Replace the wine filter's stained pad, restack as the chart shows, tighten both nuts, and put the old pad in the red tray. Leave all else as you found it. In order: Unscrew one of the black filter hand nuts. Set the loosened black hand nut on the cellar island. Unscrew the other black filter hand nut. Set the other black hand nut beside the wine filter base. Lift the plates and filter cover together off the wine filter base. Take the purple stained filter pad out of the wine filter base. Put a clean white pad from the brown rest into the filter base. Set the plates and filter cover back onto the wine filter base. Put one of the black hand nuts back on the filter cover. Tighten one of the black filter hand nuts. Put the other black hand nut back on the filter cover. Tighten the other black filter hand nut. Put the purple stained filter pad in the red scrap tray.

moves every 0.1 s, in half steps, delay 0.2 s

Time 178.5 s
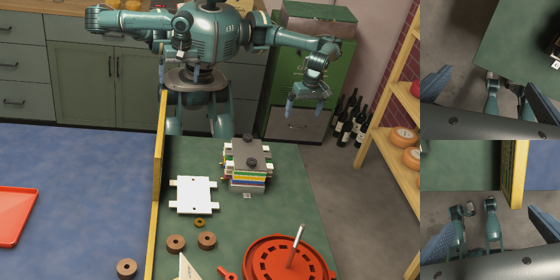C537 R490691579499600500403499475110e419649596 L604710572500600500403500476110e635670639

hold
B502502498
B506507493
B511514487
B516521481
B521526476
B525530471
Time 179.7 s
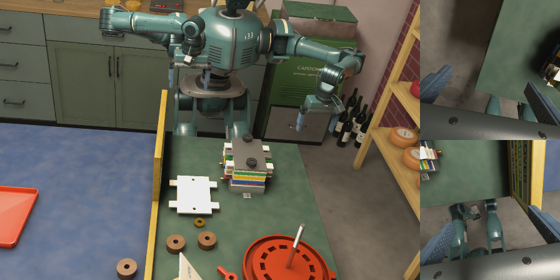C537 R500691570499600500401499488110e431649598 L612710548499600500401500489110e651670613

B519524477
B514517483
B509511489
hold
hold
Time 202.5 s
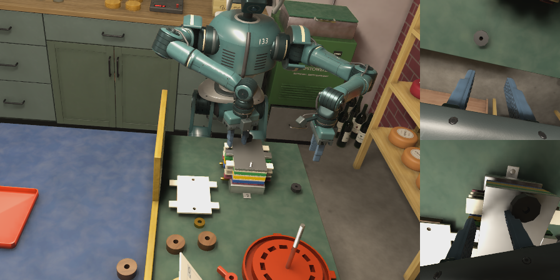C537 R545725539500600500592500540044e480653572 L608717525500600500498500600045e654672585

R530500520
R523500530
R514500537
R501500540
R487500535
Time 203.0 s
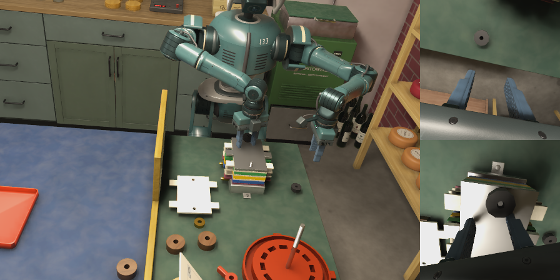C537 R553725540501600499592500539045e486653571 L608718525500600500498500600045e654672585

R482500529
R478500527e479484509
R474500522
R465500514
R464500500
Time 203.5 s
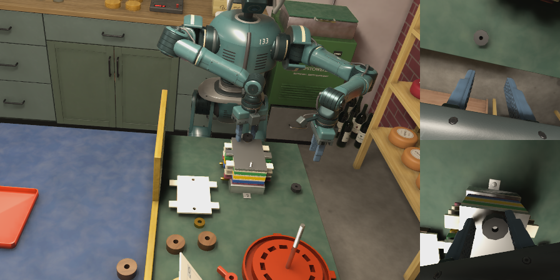C537 R552725549501600500592499540046e483650573 L608717525500600500498500600045e654672585

R466500489
R471500479
R478500474
R487500467
R499500463
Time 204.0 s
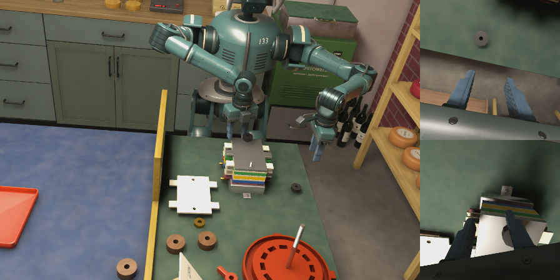C537 R544725550500600500591499540045e476650574 L608717525500600500498500600045e654672585

R511500466
R517500469
R519500473
R526500478
R532500486
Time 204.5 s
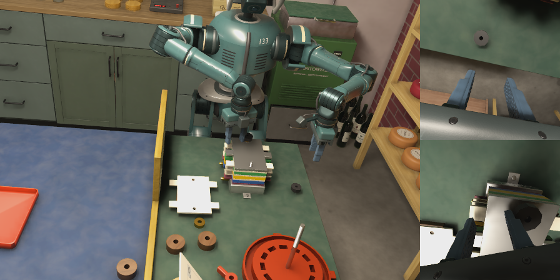C537 R543724542500600500592500540044e478652573 L608717525500600500498500600045e654672585

R536500497
R536500510
R530500520
R525502529
R515502536
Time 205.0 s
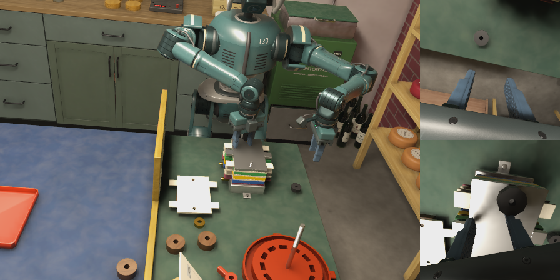C537 R550724538500600499592500539045e485653571 L608718525500600500498500600045e654672585

R501502540
R487502535
R482502532
R479502529
R473502524
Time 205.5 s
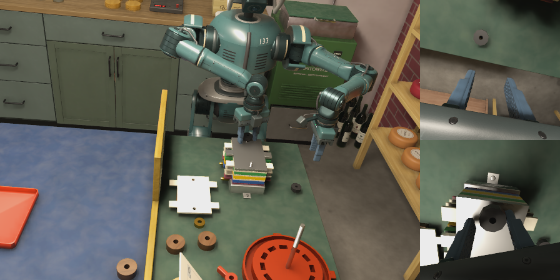C537 R554724546501600500592499540046e485651572 L608717525500600500498500600045e654672585

R467502513
R464502500
R466502489
R470502480e482496506
R476502473
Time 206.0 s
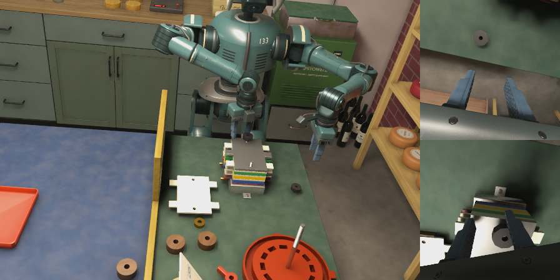C537 R548724551501600500592499540045e478650574 L608717525500600500498500600045e654672585

R487500467
R499500466
R511500466
R517500469
R522500473
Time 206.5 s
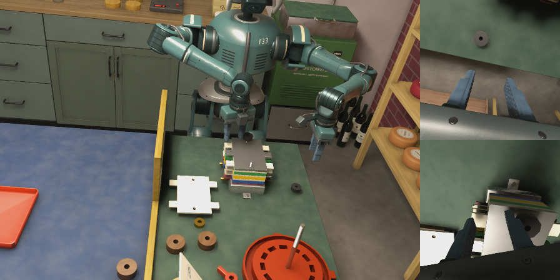C537 R542724545500600500592500540044e476650574 L608717525500600500498500600045e654672585

R526502478
R531502488
R536502500
R534502511
R529502521
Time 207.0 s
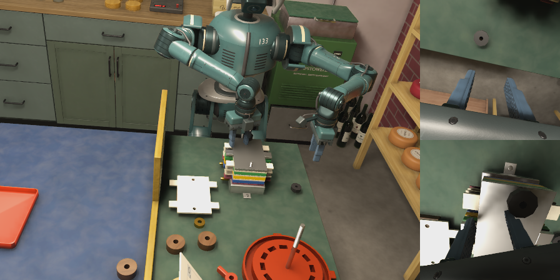C537 R547724538500600500592500540044e482652572 L608717525500600500498500600045e654672585

R521502527
R511502534
R499502538
R490502533
R496502521
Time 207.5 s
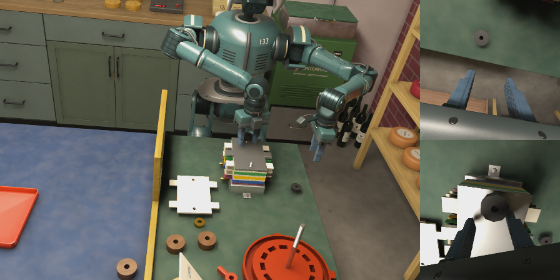C537 R554724542501600500592499539046e487652572 L608718525500600500498500600045e654672585

R506502511
R508500507
hold
hold
R500500500500500500479
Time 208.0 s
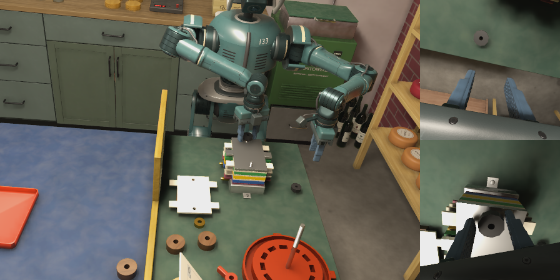C537 R554724547500600500592500540045e486651572 L608717525500600500498500600045e654672585

hold
R502502499
hold
R500502500
hold
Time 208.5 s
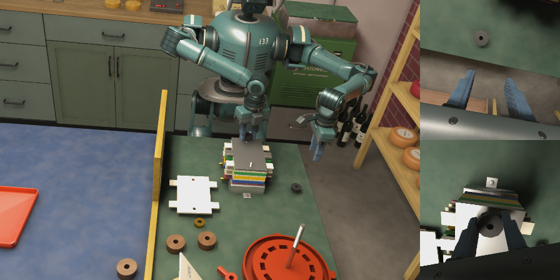C537 R554724547500600500592500540034e486651572 L608717525500600500498500600045e654672585

hold
R500490500
R498476501
R499466506500504500500
R499468516500512500500
R499480538500530500500
R497492558500550500500e491464517
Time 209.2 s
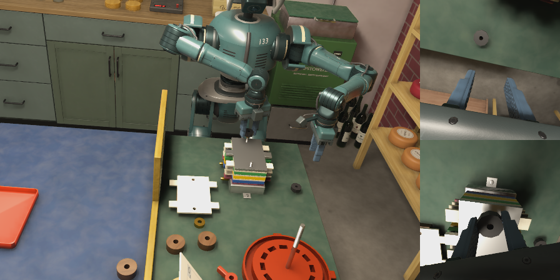C537 R554719548500600500593500538034e485649573 L608717525500600500498500600045e654672585

R496500579503566500500e493456523
R495502592503576500500e497456525
R495516582503574500500e503464520
R497532558500568500500e511478511
R499560534500562500500e522498498
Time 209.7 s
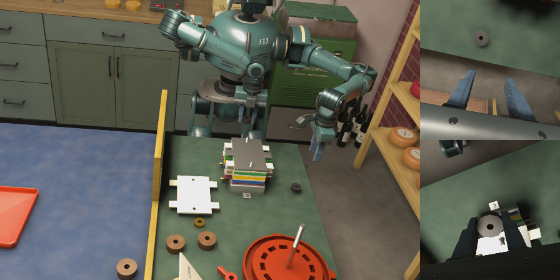C537 R554718567500600500599500485034e484639578 L608717525500600500498500600045e654673585

R499586516502558499500e531514488
R501602504502556499500e540526479
R500600497500554500500
R500590500500542500500
R500572500500528500500
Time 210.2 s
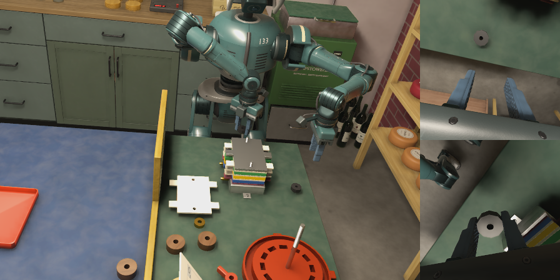C537 R553737573500600500577500436034e490639577 L608717525500600500498500600045e654672585

R500548500
R500530500500504500500
R500514500
hold
hold
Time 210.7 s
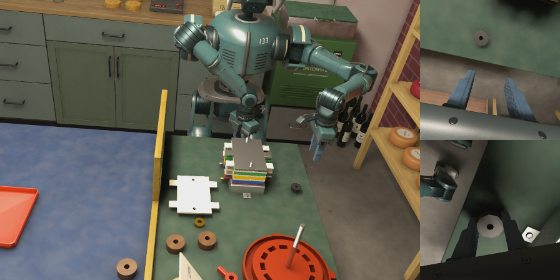C537 R553751573500600500565500424034e497646573 L608717525500600500498500600045e654672585

R500500500
hold
hold
hold
R502500499500500500512
hold
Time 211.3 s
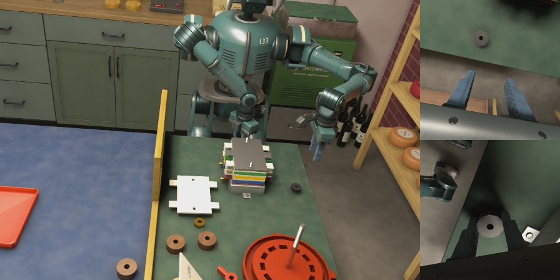C537 R553751573500600500565500424034e497646573 L608717525500600500498500600045e654672585

hold
R500500500
hold
R500492500
R499480498
R498454497500502500500
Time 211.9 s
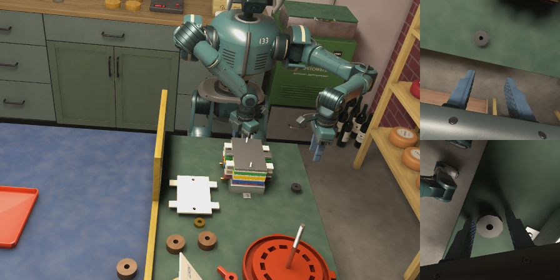C537 R553751573500600500565500424046e498646573 L608717525500600500498500600045e654672585

R497428492500506500500
R491412479500514500500
R486408463500522500500 L500500500500500500487
R483410452500528500500 L491500502
R481414446500530500487 L478500504
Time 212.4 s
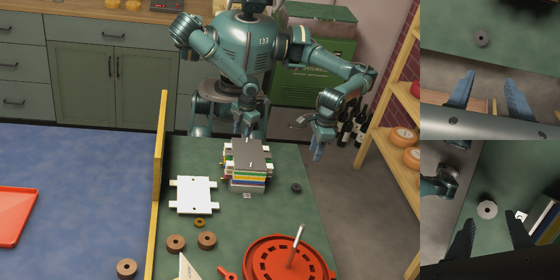C537 R552737571500600500561500421046e491639577 L608717525500600500498500600045e654672585

R477432434500532500500 L458500507
R472456421500536500500 L439502509
R469482410500536500500 L429504512
R465500403500536500500 L424504513
R466508407500534500500 L426502512
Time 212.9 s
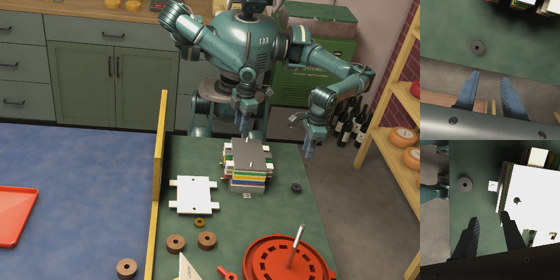C537 R547718555500600500536500407033e483634581 L600717527500600500498500600032e650672582

R469510415500532500500 L426502512
R477508434500524500500 L427502514
R487504457498516501500 L430502511
R494502479 L445502510
L461500508
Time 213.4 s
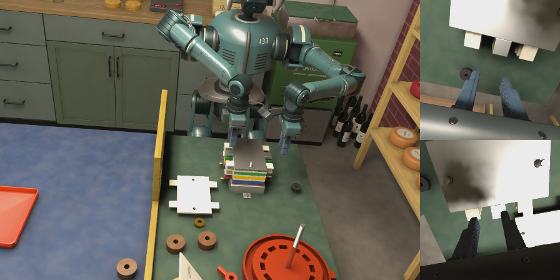C537 R539719533500600501507501400033e483641577 L580718530501600500498500600032e639672576

R499500498499500498500 L480500503
hold
hold
hold
R501512502 L500512500
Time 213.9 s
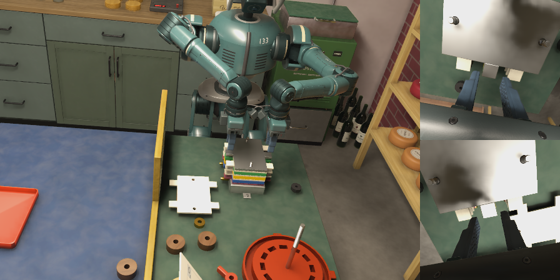C537 R538719530500600500504500400033e483641577 L571718532500600500498500600032e633672574

R502524503501502502500 L500524500
R504540502 L500540500
R503548500 L502548499498498501500
R500552500 L501554502
R500550500 L500552500
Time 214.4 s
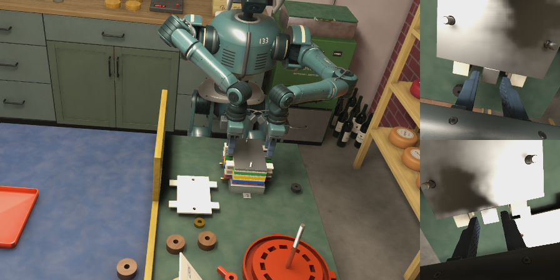C537 R538725530500600500503500400033e484643575 L571724532500600500498500600032e633674574

R500552500 L500552500
R500550500 L500550500
R500542500 L500542500
R500532500 L500532500
R500518500 L500518500
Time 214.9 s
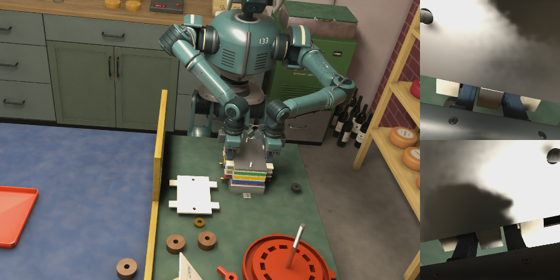C537 R538739531500600500503500400033e486650572 L571738532500600500497500600032e634681574

R500508500 L500508500
hold
hold
R500500500500500500484 L500500500500500500484
hold
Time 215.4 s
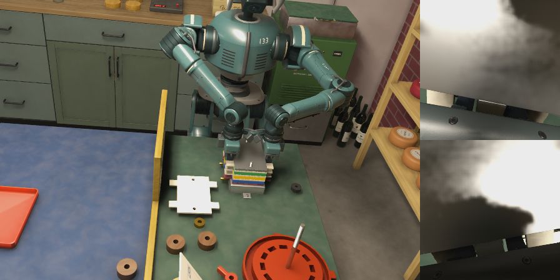C537 R538742531500600500503500400033e486652571 L571741532500600499497501600032e634683574

L500502500
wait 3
R500492500 L500492500
R500480500 L500482500
R500462500 L500462500500500500500
R501446502 L500448500
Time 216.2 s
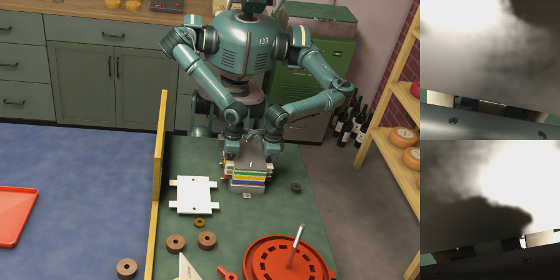C537 R538742531500600500503500400026e486652571 L571741532500600500497500600026e634683574

R500440500 L500440500
R501438502 L500440500
R500440500 L500440500
R501442502e498470514 L500442500
R504450505e500474513 L502448503
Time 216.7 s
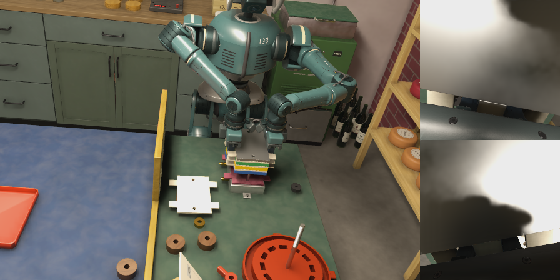C537 R538730530500600500503500400026e485646574 L571729532500600500497500600026e634678574

R509456505e503478510 L509456505
R524472514e512486506 L521472514
R538484523e524488504 L538484523
R558494536 L557494534
R571496543 L570496542
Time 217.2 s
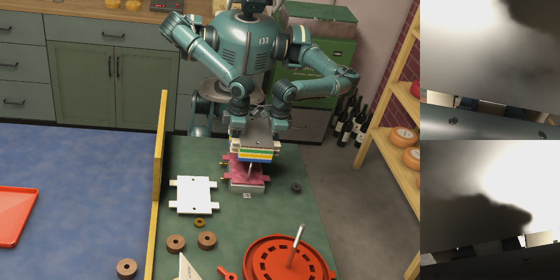C537 R540719532500600500503500400026e485640577 L574718533500600500497500600026e636672575

R577498547 L576498545
R577498547 L577498547e571500546
R580498547 L577498547e572496553
R578498546 L577498547
R580498547 L578498548
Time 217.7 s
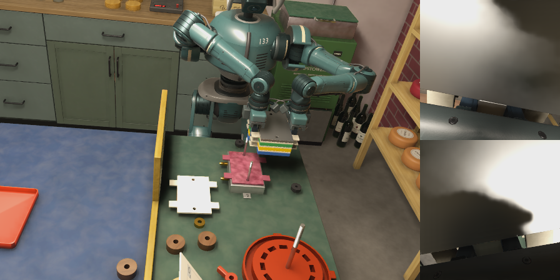C537 R558718542499600500503500400026e497638578 L592718543500600499497501600026e654673585

R576498545 L574498546
R566502540 L562502541503500500500
R553510532 L549510533
R534526521 L532526521
R519542511499500498500 L516542511
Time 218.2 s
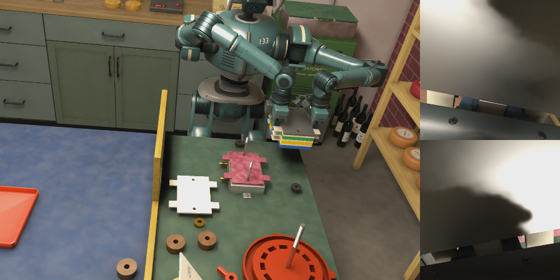C537 R578718553499600500503500400026e513639580 L611718555500600499497501600026e670674601

R508560504 L505560504
R502572499 L498572501
R500580500 L498582501
R500578500 L497580500
R500570500 L498572501
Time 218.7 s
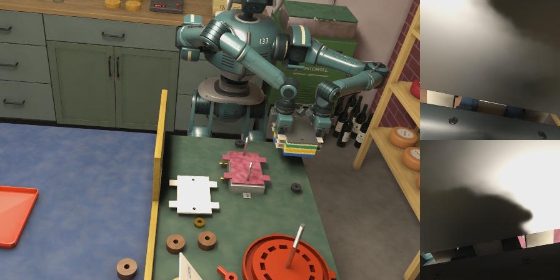C537 R583731556500600501503501400026e519645578 L616731558500600500498500600026e674679606

R500558500 L498560501
R500544500 L498544501e498508497
R502530499e501524492 L498530501
R500518497e494522489 L497518500
R499512498e494516492 L497514500
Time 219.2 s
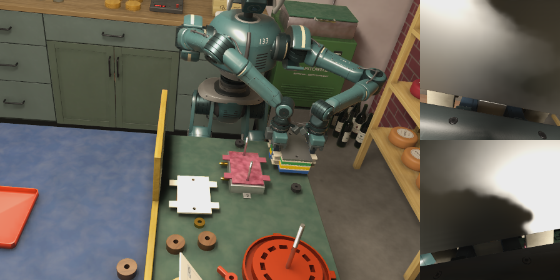C537 R583749557499600501503501400026e523655576 L616749558500600500498500600026e674685606

R500506500
L498502501
hold
hold
R500506500499500498510
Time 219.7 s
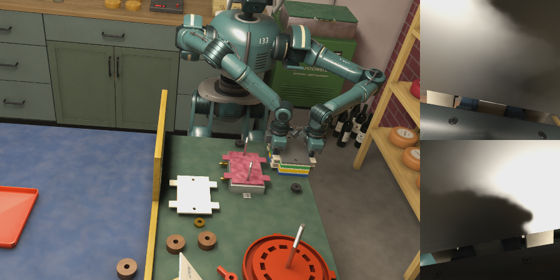C537 R583752556499600500503500400026e522658574 L616752558500600499498501600026e674685606

R500506500499500498507
R500506503
hold
R498498501
R498484501
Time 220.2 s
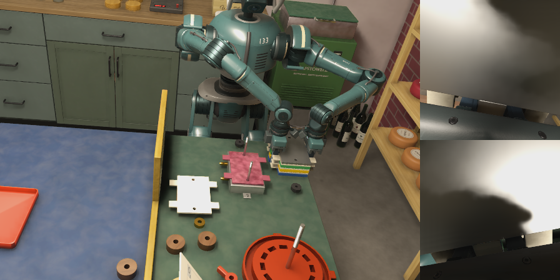C537 R583752556500600500503500400032e522658574 L616752558500600500498500600026e674685606

R499460498
R497440500
R497430500
R498428497
R491442489
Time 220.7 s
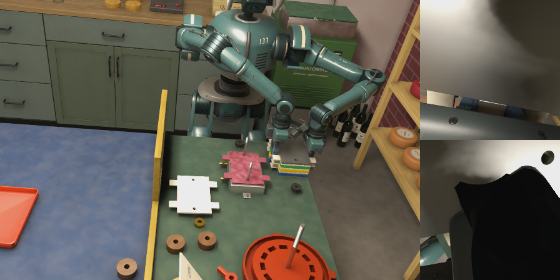C537 R583743557500600500503500400033e520653575 L616752558500600500498500600026e674686606

R476464473
R463484455
R453496443
R458508449500500500504
R473516468
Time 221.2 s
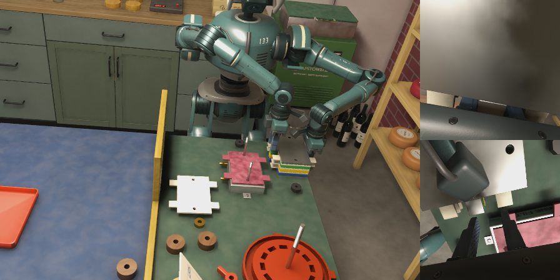C537 R577732550500600500503500400033e514647576 L616752558500600500498500600026e674686606

R488514484
R496508495
hold
hold
hold
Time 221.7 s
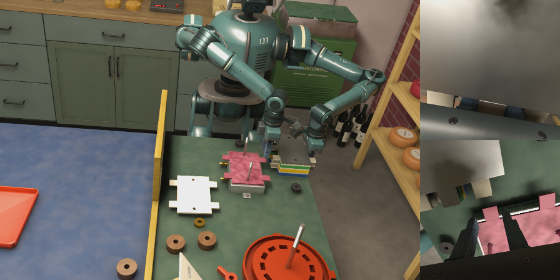C537 R572735544500600500503500400037e510650573 L616752558500600500498500600026e674685606

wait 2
R500508500
R499518498
R499530498
R500536497
R499534498
R499524498500498500500
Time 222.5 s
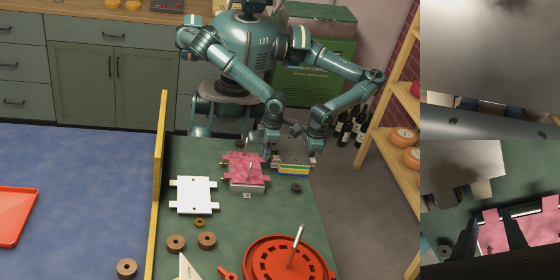C537 R572738543500600500503500400037e511652573 L616752558500600500498500600026e674686606

R499516498
R500508500
hold
R500500500
R499500498500500500480
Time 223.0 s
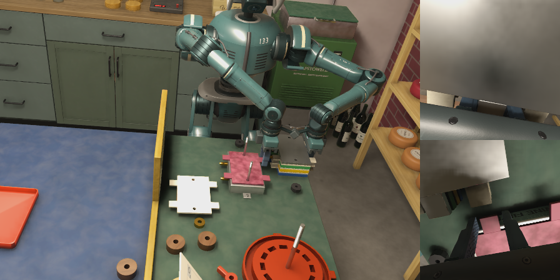C537 R572744543500600500504500400037e512655572 L616752558500600500498500600026e674685606

hold
hold
hold
hold
hold
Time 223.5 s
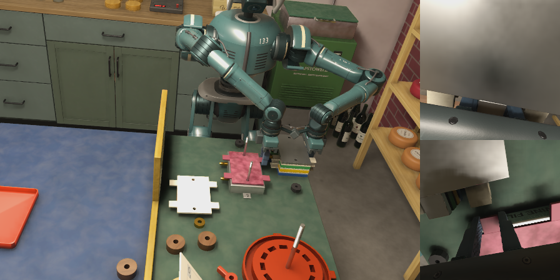C537 R572744543500600500504500400025e512655572 L616752558500600500498500600026e674686606

R500492500
R500480500
R500470500
R500466500
R500464500
R500464500
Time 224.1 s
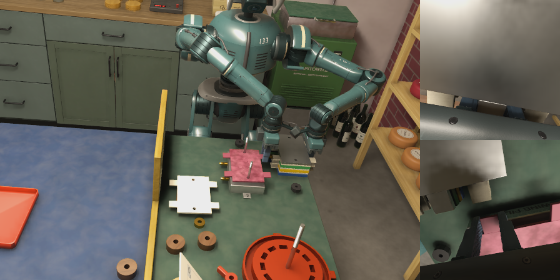C537 R572740543500600500504500400025e511653572 L616752558500600500498500600026e674686606

R500464500
R500464500
R500464500
R500464500
R500462500
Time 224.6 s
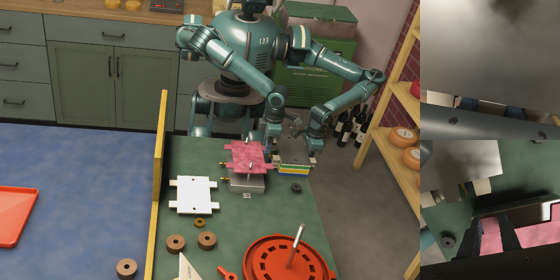C537 R572730543500600500504500400025e509648574 L616752558500600500498500600026e674686606

R500464500
R499464498
R496466501
R486472508
R471482518500498500500
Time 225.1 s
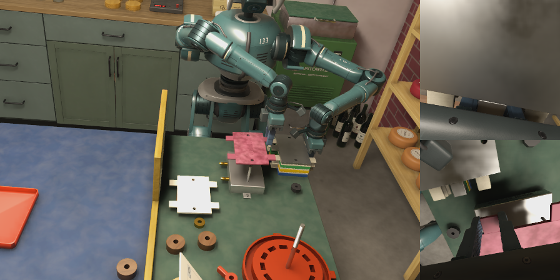C537 R572720543500600500504500400025e508644576 L616752558500600500498500600026e674686606

R450492531501496502500
R432498540501496502500
R420502547501494502500
R415502551500494500500
R415502553500494500500
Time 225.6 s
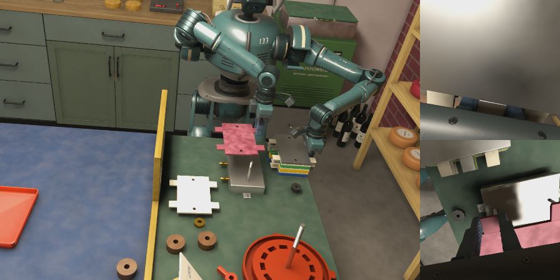C537 R560717551500600500506500400025e498637578 L616752558500600500498500600026e674686606

R415502553501494502500
R414504552501494502500
R415504551501494502500
R423510547501494502500
R435518540501494502500
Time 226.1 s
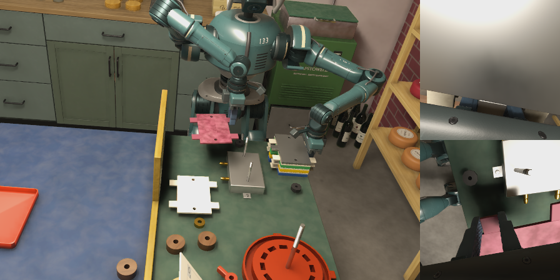C537 R538718565500600500512500401025e476631585 L616752558500600500498500600026e674686606

R455536527
R471552515
R486564505
R496568501500500500500
R500568500
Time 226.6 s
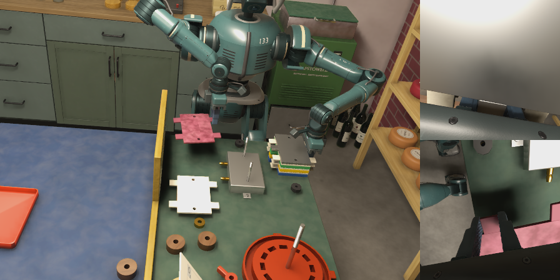C537 R525727573500600501515501401025e463632589 L616752558500600500498500600026e674686606

R500566500
R500566500
R500564500
R500552500e510534477
R500536500e494538482
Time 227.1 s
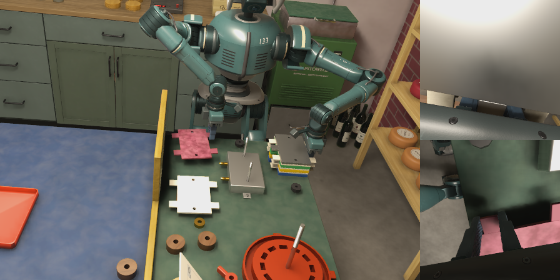C537 R525744573500600501515501401025e468640582 L616752558500600500498500600026e674685606

R500524500e487536487
R499518498e491526492
Re496514495
R499504498
hold
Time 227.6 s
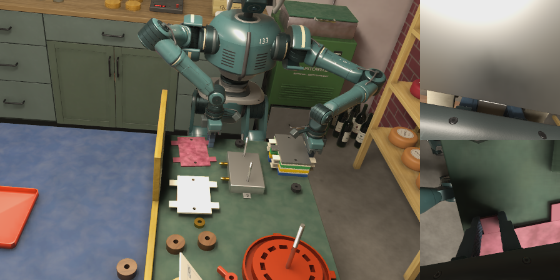C537 R525752573500600500515500401025e468649577 L616752558500600500498500600026e674686606

hold
R500500500
hold
hold
hold
R500500500500500500512
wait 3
